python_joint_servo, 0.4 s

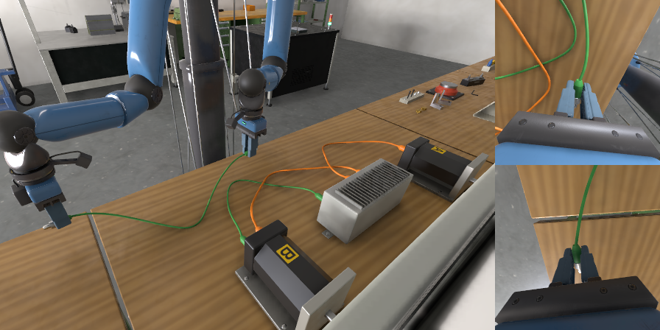R joints 62 13 89 0 -102 21, 286 -601 85, 0 0 -100, 99 12 0, 16. L joints -53 1 104 0 -104 147, 297 -71 80, 0 -1 -100, -100 -7 0, 16. Torso joints 777. Base. Camera 867 -516 546, -64 49 -59, 60 80 2
right.servo_j([1.079, 0.227, 1.561, -0.001, -1.783, 0.373])
right.gripper.move(0.016)
left.servo_j([-0.922, 0.014, 1.813, 0.003, -1.822, 2.562])
left.gripper.move(0.016)
torso.move(0.777)
base.move(0.000, 0.000, 0.000)

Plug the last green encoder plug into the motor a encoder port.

right.servo_j([1.018, 0.166, 1.732, 0.001, -1.900, 0.382])
right.gripper.move(0.000)
left.servo_j([-0.810, -0.061, 1.988, -0.001, -1.926, 2.368])
left.gripper.move(0.000)
